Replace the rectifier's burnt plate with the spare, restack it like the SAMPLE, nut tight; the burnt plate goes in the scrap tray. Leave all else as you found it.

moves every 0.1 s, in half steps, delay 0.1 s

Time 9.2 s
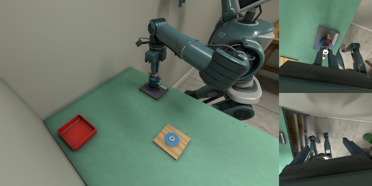C544 R568548501500600500538500592110e635517527 L517600389500600500547500588017e552551323

L500500500500388500500
L500498500500388500500
L500498500500396500500
L500500500500434500500
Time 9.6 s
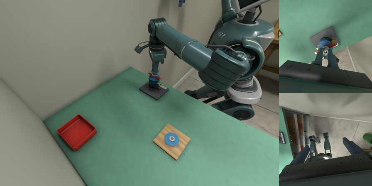C544 R568548501500600500538500592110e635517527 L517600389500600500467500594016e552550323

hold
hold
hold
L500500500500500500524
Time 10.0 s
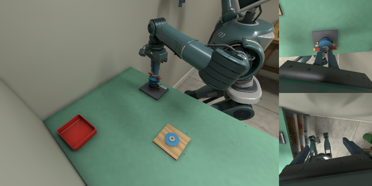C544 R568548501500600500538500592110e635517527 L517600389500600500449500586016e552550323

hold
hold
hold
hold
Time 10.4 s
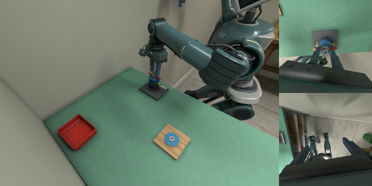C544 R568548501500600500538500592110e635517527 L517600389500600500449500586039e552550323

hold
L506500506500504500500
L520500518500514500500
L524500530500520500500
